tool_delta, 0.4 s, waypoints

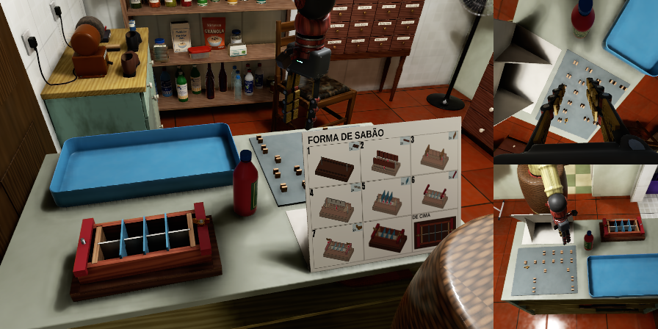R 140 447 780, -1 100 0, -69 0 73, 47. Base. Camera 678, 1 61 79, 100 -1 0

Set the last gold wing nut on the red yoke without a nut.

R378474548501499448500 B500500500
